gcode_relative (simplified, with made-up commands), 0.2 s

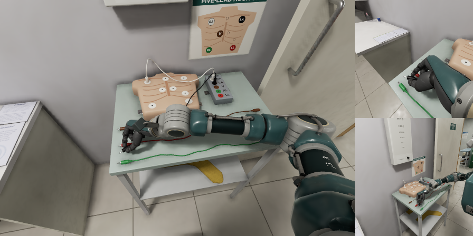R 436 102 41, -27 55 -79, 89 46 2, 1, tips 16 35 124, 16 58 125, 6 44 66, -9 40 59, -21 39 53. Base. Head -10 50. Camera 129 -16 528, 63 -11 -77, -17 -99 0

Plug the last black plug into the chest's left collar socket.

G91 G1 X13.6 Y-16.3 Z27.6 A1.6 B-5.5 C-4.4 S0.0
M100 (index) -0.5 1.0 0.0
M100 (ring) -0.9 0.9 -1.0
M100 (little) -0.3 1.1 -0.6
